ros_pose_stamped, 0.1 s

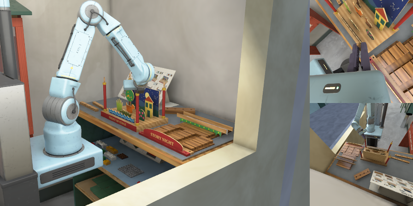R 482 32 223, 39 67 -63, 86 -50 0, 6. Camera -467 -1150 603, 64 71 -28, 75 -67 1
pose: {position: {x: 0.4816, y: 0.0323, z: 0.2229}, orientation: {x: -0.781, y: -0.450, z: -0.376, w: 0.215}}
gripper: {position: 0.0055}

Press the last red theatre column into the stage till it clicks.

pose: {position: {x: 0.4804, y: 0.0324, z: 0.2241}, orientation: {x: -0.785, y: -0.454, z: -0.366, w: 0.211}}
gripper: {position: 0.0000}
